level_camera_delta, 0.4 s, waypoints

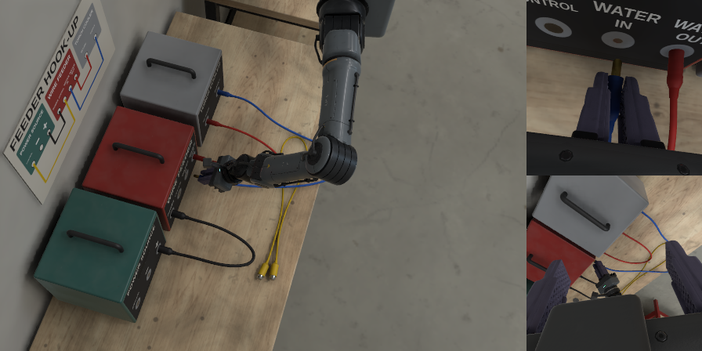R -177 1361 1209, -3 99 -12, 85 9 52, 94. L -135 1822 814, -63 75 21, 29 -2 96, 14. Base. Camera 1913, 2 91 41, 100 -2 0

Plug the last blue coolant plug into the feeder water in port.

R500500500500500500500 L490507502500500500486 B500500500
